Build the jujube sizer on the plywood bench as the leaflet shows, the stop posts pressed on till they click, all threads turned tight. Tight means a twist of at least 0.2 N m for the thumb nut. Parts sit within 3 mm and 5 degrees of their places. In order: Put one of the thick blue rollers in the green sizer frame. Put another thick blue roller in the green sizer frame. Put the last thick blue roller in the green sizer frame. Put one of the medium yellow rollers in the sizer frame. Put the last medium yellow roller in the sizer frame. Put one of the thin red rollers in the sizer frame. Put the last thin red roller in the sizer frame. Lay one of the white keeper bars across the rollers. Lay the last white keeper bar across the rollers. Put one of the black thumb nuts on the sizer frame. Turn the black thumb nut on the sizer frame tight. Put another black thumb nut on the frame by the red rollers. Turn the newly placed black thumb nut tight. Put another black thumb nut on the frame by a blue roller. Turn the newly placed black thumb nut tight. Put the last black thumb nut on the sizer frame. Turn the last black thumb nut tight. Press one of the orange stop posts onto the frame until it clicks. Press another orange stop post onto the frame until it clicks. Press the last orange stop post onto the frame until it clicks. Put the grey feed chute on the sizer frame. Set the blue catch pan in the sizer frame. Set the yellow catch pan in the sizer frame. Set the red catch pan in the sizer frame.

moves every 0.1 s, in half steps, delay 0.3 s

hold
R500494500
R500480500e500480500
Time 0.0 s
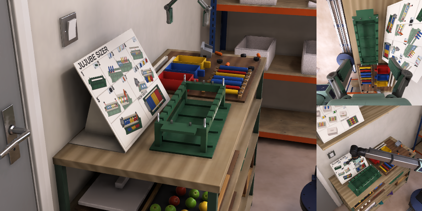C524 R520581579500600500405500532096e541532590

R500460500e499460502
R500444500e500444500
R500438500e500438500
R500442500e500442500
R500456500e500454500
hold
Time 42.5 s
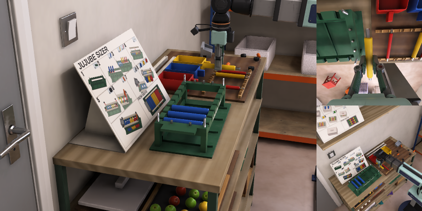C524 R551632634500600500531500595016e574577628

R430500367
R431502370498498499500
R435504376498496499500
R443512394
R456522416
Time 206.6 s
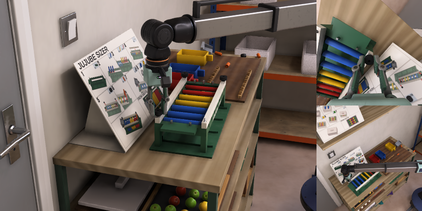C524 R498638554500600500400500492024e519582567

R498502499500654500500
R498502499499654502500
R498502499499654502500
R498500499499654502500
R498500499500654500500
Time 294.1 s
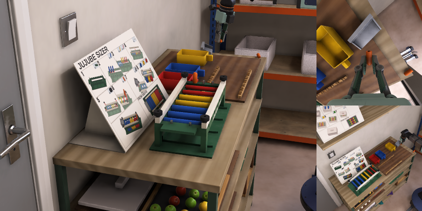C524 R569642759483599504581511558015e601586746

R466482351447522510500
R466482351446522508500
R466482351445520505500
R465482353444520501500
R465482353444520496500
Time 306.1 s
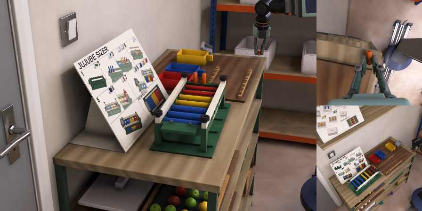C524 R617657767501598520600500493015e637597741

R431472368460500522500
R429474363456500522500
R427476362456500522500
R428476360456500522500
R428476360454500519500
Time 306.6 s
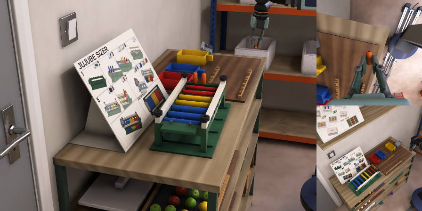C524 R607647747491600501599510492015e634589733

R428474360454500519500
R428474360453500517500
R429474363453502512500
R430474361452502510500
R428474360452502510500
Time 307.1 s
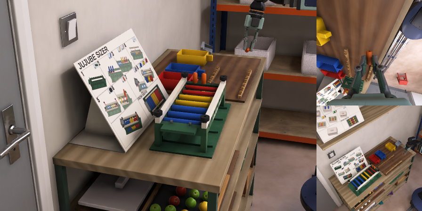C524 R593642720478594473597520488015e628589725

R428474360452500510500
R429474363452500508500
R429474363450500507500
R429472363451502505500
R429472363450502503500
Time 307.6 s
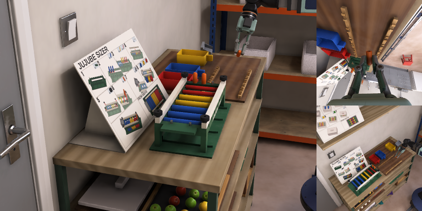C524 R580637693471579446596521481015e619592716

R429474363451500499500
R429474363452500497500
R429474363452500497500
R431474364450500497500
R431474364450500497500
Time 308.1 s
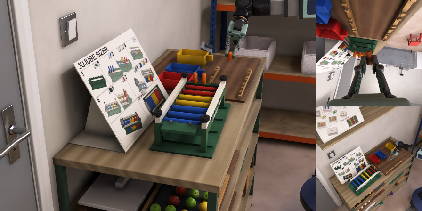C524 R566632667470558424595516474015e606597705

R431478368453498495500
R440494386459500496500
R452512410467500496500
R470534444
R483550470488500498500
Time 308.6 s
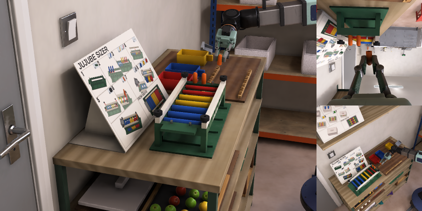C524 R552627640472532410596505472015e592606690

R493550489
R497542497498500499500
R501528498
hold
R500506500
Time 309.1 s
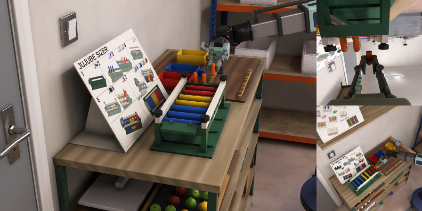C524 R547633631472521406596500471015e588617685

hold
hold
R500506500
R500510500501500498500
R500516500
R500520500
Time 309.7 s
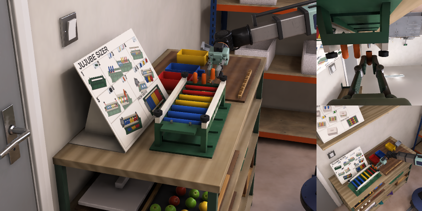C524 R547636631472521406596500471015e588618685

R500522500
R500522500
R500522500
R500520500
R500518500
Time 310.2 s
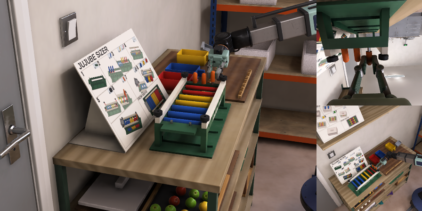C524 R547639631472521406596499471015e587621685

R500520500
hold
hold
hold
R498512499
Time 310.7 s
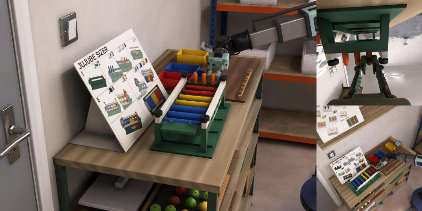C524 R548641631472519406596500471015e587624685

R498508499
R498502499
R500498500
R500496500
hold
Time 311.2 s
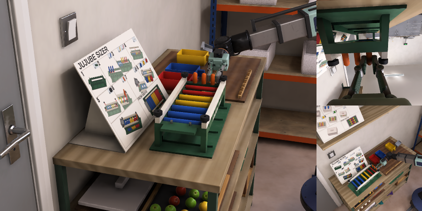C524 R548641631472520406596499471015e587623685

hold
hold
hold
hold
hold
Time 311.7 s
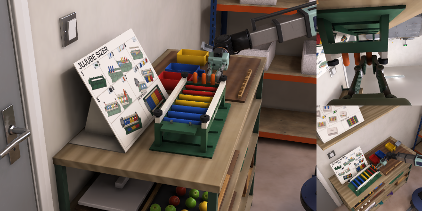C524 R548641631472522406596499471015e587622685

hold
R500496500500500500510
R500496500500500500504
hold
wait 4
R501500509
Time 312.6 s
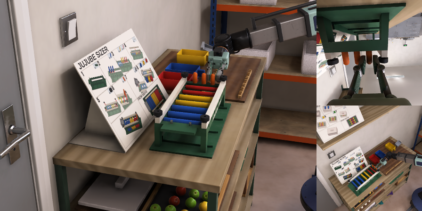C524 R547641631472522406596499471019e587622685

R504496518
R509482529
R510464536
R510432531
R507408528502500501505
R504422553513498500500
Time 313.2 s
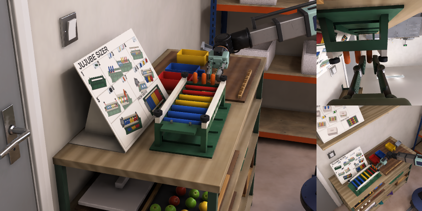C524 R548639634472522406596499471019e588620688

R503456591525498503500
R501490624535496502500
R501506641539496504500
R501514647542494503500
R502516650544494503500
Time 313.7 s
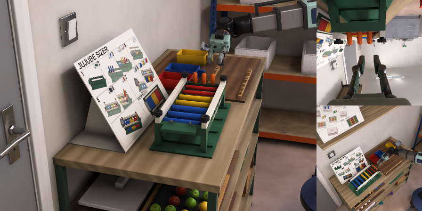C524 R549627645473529408596502472024e589605697

R502518652544494501500
R502518650545496500500
R502518652544496497500
R502518652544498497500
R502518652543498494500
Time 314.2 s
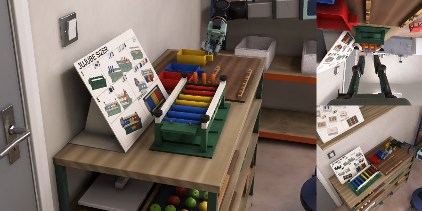C524 R550629673475553419597511477024e588596716

R502518652543498493500
R502516652544498491500
R502518652544500491500
R502516652544500491500
R502516652545500489500
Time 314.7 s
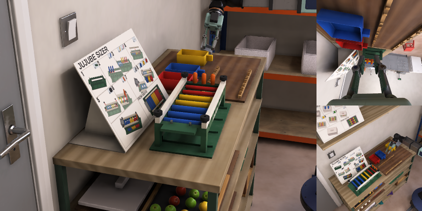C524 R550632703478574437597514483024e586589732

R502516652543502486500
R502516652542502486500
R503516653542504484500
R503516653540504483500
R503516653541506481500
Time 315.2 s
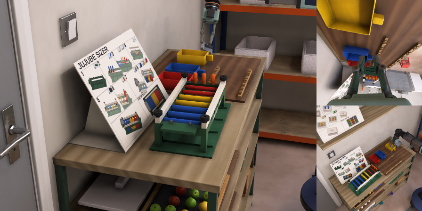C524 R551636733484591461598511486024e582584746

R502516650540506483500
R501518637538506484500
R501522618533504486500
R500528585523502489500
R499534555515502493500
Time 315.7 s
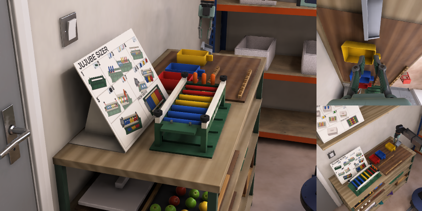C524 R552638762494599486599504484024e577583760

R500534528
R500530513
R500522504503500499500
hold
hold
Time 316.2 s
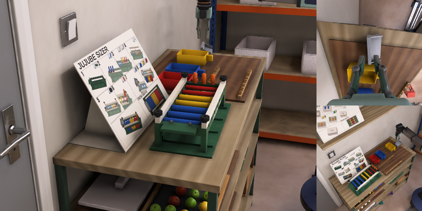C524 R552644776500600499599500483024e574588765

hold
hold
R498508499
R499518497
R499532497
R499540497
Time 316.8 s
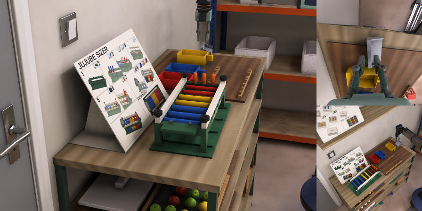C524 R552647776500600500599500483024e574589764

R501542498
R501536498
R501522498
hold
R500504500
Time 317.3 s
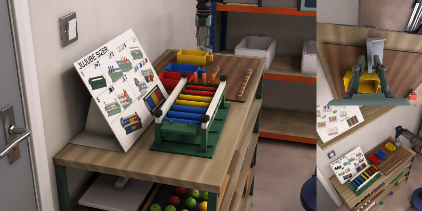C524 R552653776500600500599500483024e573595764

R500502500500500500476
hold
hold
hold
hold
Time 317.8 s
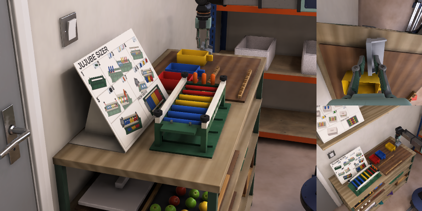C524 R552655776500600500599500483022e574596764

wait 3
R500474500
R500446496
R496414477500496500500
R492400452500492500500
R486414416500484500500
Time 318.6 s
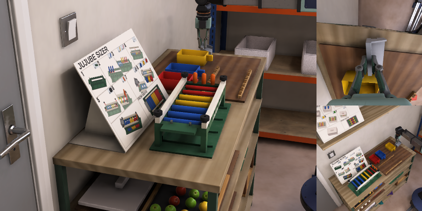C524 R552653776500600500599500483011e574594764

R482436387500480500500
R479458366500476500500
R477472355500474500500
R476478352500474500500
R474478350498474499500
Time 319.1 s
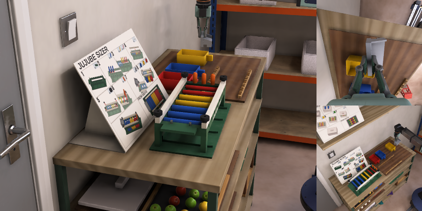C524 R549637763500600501600500491011e572581750

R474478350498474499500
R476478351498474499500
R476480351500474500500
R476480351500474500500
R474480350500474500500
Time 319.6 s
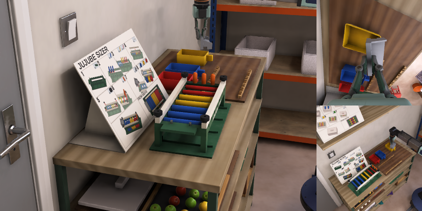C524 R544633734500600501600500509011e568577725

R474480350498474499500
R476480352497472501500
R476480352497472501500
R476480351498474499500
R476480351500474500500
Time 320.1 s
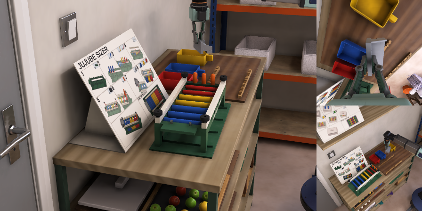C524 R539629705500600501597500526011e564574699

R474480350500474500500
R476478351500474500500
R474478350498474499500
R476480351498474499500
R474484350498474499500
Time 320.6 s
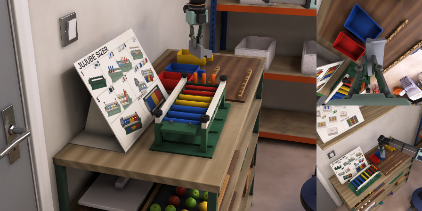C524 R535625676500600501590500543011e559570674

R476490351500472500500
R474494350500472500500
R475498348500472500500
R475500348500474500500
R475500348498474499500
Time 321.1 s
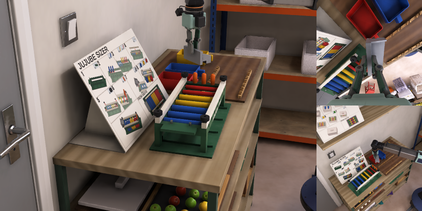C524 R530622646500600501581500559011e553568649

R476500351497474501500
R476500351497474501500
R477500349499474502500
R475500348500474500500
R475500348500472500500
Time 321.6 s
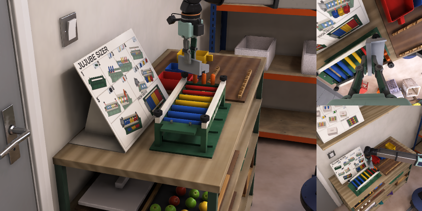C524 R525622617500600500569500572011e548567623

R474500350500472500500
R474500350498472499500
R475500348498474499500
R474500350498474499500
R475500348500474500500
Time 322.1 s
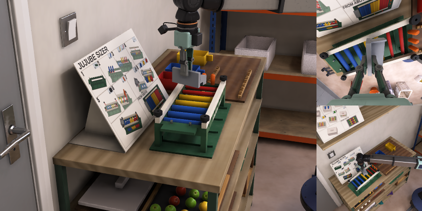C524 R520622587500600501555500584011e542567595

R476500351500474500500
R476502357500474500500
R481508373500478500500
R483516396500482500500
R490526430499488502500
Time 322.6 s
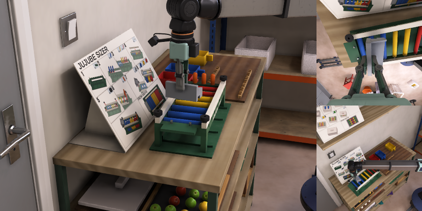C524 R515622558500600500539500592011e535567568

R492536459
R497538480498496499500
R499534491
hold
R500512500500500500500
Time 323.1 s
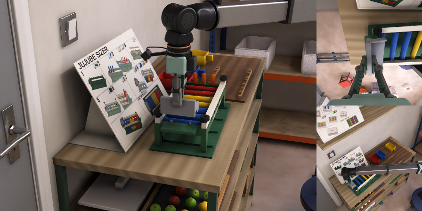C524 R512626541500600501529500596011e532572555

hold
hold
hold
hold
R502504501
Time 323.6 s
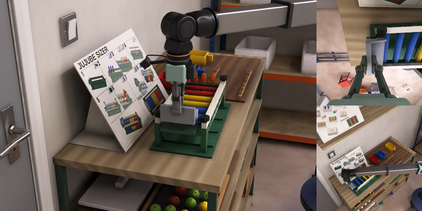C524 R512630540500600500529500596011e532574555

R503508499
R503514499499500502500
R503516499
R503518499
R500520500
R500520500
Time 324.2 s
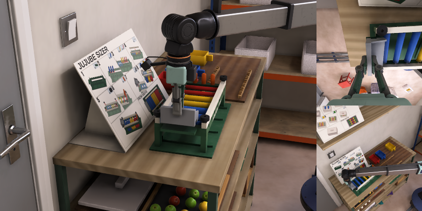C524 R512632540499600500529500596011e533576555

R500518500
R500512500
hold
hold
hold
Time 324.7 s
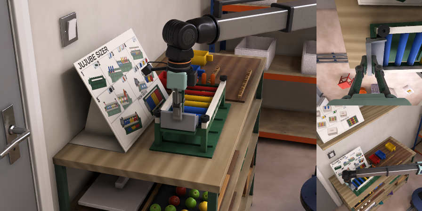C524 R512635540499600500529501596011e533579555

hold
R500502500500500500510
hold
hold
hold
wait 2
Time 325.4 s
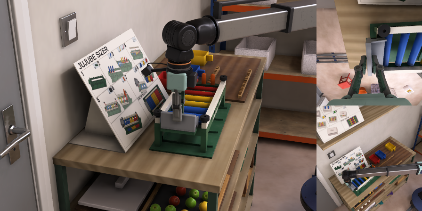C524 R512636540499600500529501596021e533580555

R499474502
R502450507
R508442537499500502500
R516452572500500504508
R522470608502500507500
R528486627504500508500
R530494639503500510500
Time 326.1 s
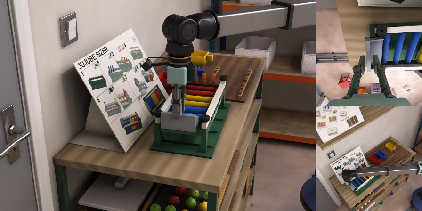C524 R513629543499600500529501596021e534573559

R530498643503502510500
R530498643503502510500
R530498645504502508500
R530500645505500508500
R530500645505500508500
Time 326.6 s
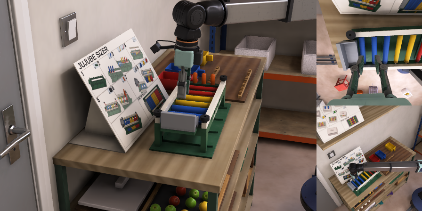C524 R518627568493600501529501596029e544572583

R530500643503500510500
R530500645503502510500
R530500645503502510500
R530500643505502508500
R530498643505500508500
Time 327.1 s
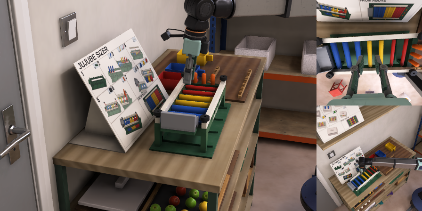C524 R524627596487599503529501596029e555572608

R530500643505500508500
R530500645503500510500
R530504645503502510500
R530510643503502510500
R529518641504502508500
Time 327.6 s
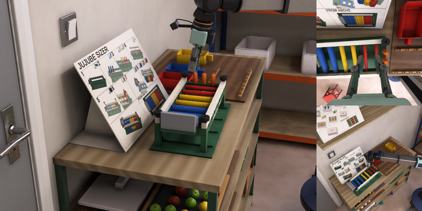C524 R530626624481598506530500595029e565573632

R530530639504500508500
R529536636504500508500
R530544637505500508500
R529548634505502508500
R529550634503502510500
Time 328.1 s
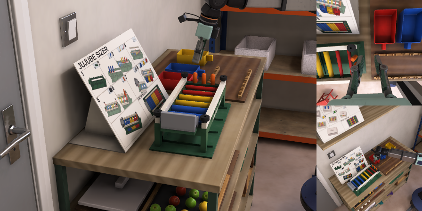C524 R535630652476597507531500595029e575577656

R528550632503502510500
R526550620504500508500
R521548604504500506500
R515548574
R510544548501502503500
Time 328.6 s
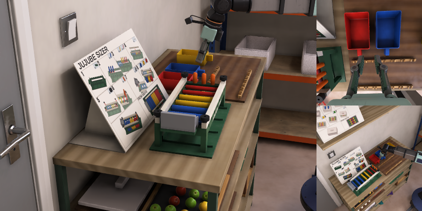C524 R541639678470595509531500595029e584586677

R506540524
R503532510
R501522503
hold
hold
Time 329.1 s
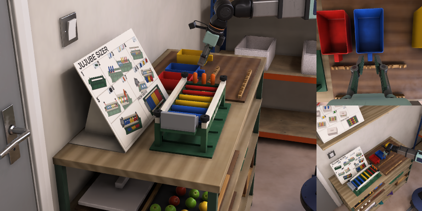C524 R544648691468594511532500595029e587594685

hold
hold
R500510500
R500520500
R501536498
R501544498
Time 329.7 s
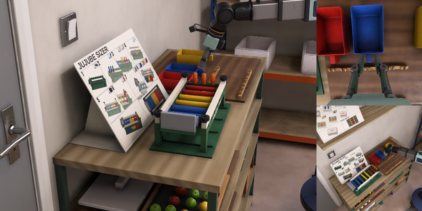C524 R544650691468594511532500595029e587595685

R501544498
R501538498
R500526500
hold
R500506500
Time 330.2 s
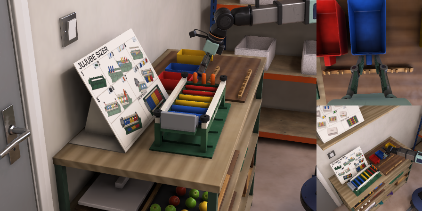C524 R544657691468594511532500595029e587601685

R500502500500500500471
hold
hold
hold
hold
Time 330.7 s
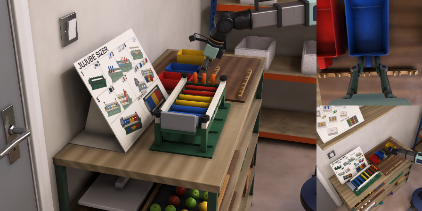C524 R544659691468594511532500595029e587603685

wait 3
R500478500
R501452498
R502416488
R505392474
R514392444
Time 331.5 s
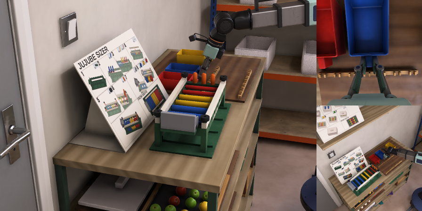C524 R544658691468594511532500595015e587601685

R523406415502498501500
R528424389
R531436375
R531440369
R533442365
